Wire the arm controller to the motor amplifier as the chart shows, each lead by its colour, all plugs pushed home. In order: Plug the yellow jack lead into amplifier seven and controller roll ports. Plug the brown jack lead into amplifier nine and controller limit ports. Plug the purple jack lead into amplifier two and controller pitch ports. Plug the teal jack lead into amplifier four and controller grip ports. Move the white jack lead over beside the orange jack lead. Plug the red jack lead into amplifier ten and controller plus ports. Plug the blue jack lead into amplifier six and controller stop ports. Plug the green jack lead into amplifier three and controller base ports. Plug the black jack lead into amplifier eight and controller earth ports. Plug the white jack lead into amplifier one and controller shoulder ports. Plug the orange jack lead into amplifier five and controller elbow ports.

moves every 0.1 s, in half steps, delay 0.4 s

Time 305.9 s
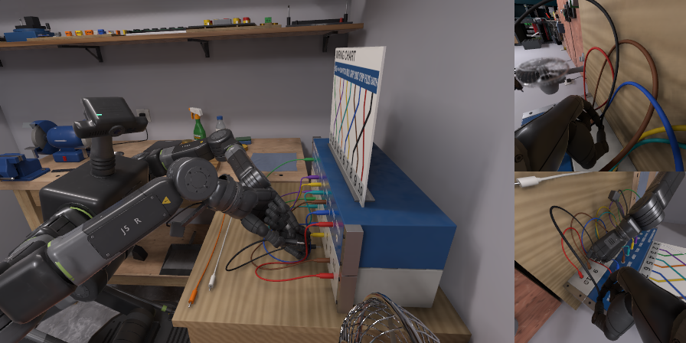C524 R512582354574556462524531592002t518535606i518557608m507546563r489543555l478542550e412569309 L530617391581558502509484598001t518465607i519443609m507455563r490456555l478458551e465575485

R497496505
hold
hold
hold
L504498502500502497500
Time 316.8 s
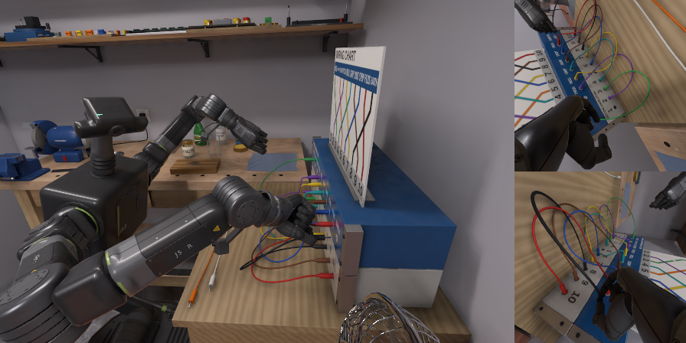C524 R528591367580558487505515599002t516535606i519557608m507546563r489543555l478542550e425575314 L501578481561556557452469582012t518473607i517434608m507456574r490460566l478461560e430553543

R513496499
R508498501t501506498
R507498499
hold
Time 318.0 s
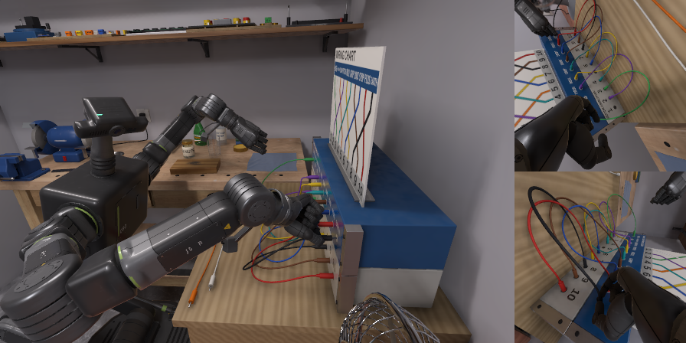C524 R532591367579560487505516599002t517535606i519557608m507546563r489543555l478542550e428574317 L501578481561556557452469582012t518473607i517434608m507456574r490460566l478461560e430553543

hold
hold
R506498498t502516491i503486491l500499501
R511498498t502521487i504482488
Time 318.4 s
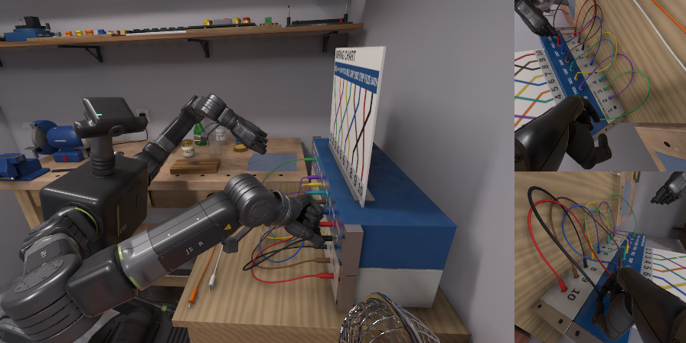C524 R532591366578560487505516599002t517535606i518557608m507546563r489543555l478542550e428574317 L501577481561556557452469582012t518473607i517434608m507456574r490460566l478461560e430553543

Rt502522486i504481487
R506498498l501500500
hold
hold
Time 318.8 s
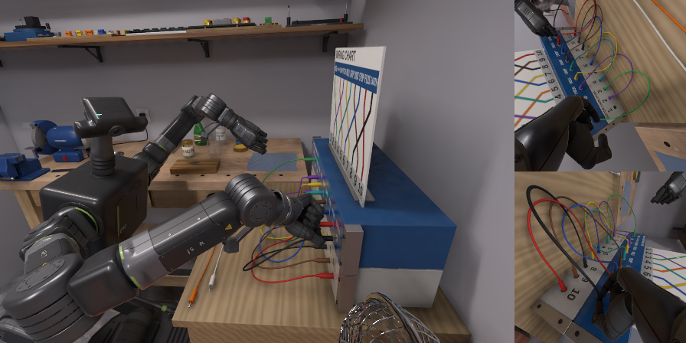C524 R533591366579560487505516599002t518535606i519557608m507546563r489543555l478542551e428574318 L501577481561556557452469582012t518473607i517434608m507456574r490460566l478461560e430553543

R509500498
R511500498
R513500497
R510500496 L500498500
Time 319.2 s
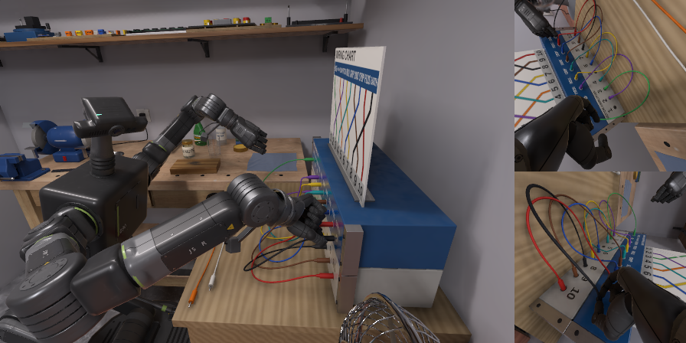C524 R533591366578561487505516599002t518535606i519557608m507546563r489543555l478542551e429574318 L501577481561556557452469582012t518473607i517434608m507456574r490460566l478461560e430553543

hold
hold
R512502495
R515502495
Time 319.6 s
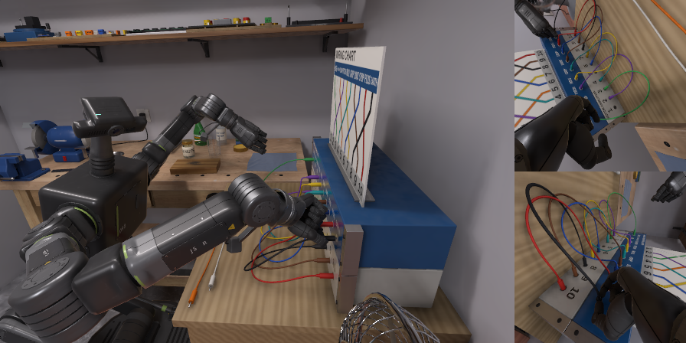C524 R534591366578561487504516599002t518535606i519557608m507546563r489543555l478542551e430575319 L501577481561556557452469582012t518473607i517434608m507456574r490460566l478461560e430553543

hold
R510500496500502500500
hold
hold
R510502496
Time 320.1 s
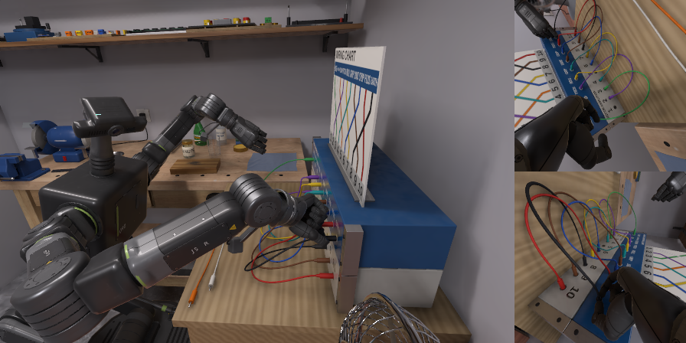C524 R534591366579560487504516599002t518535606i519557608m507546563r489543555l478542551e430575319 L501577481561556557452469582012t518473607i517434608m507456574r490460566l478461560e430553543

hold
R512502495
hold
R507500496
R502500499
R496498498
